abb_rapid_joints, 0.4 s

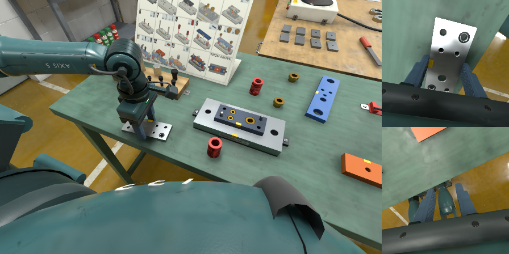R joints 99 72 -79 134 -74 102 -103, 309 -266 146, 0 0 -100, -23 -97 0, 36. L joints 87 73 -95 132 -96 84 158, 327 272 16, 0 0 -100, -99 -14 0, 56. Torso joints 338. Base. Head 24 52. Camera 98 31 408, 56 25 -79, 41 -91 0
T_ROB_R: MoveAbsJ [99.3,72.3,-78.8,133.7,-74.1,102.3,-103.1], vmax, fine, tool0;
T_ROB_R: g_MoveTo 35.7;
T_ROB_L: MoveAbsJ [86.9,73.0,-95.3,132.3,-96.4,84.4,157.6], vmax, fine, tool0;
T_ROB_L: g_MoveTo 55.8;
Set_torso [337.7];
Set_base [0.0,0.0,0.0];
Set_head [24.0,52.1];

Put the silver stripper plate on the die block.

T_ROB_R: MoveAbsJ [99.3,72.5,-78.8,133.8,-74.1,102.3,-103.2], vmax, fine, tool0;
T_ROB_L: MoveAbsJ [88.1,72.4,-94.1,132.4,-94.4,86.0,153.9], vmax, fine, tool0;
T_ROB_L: g_MoveTo 45.8;
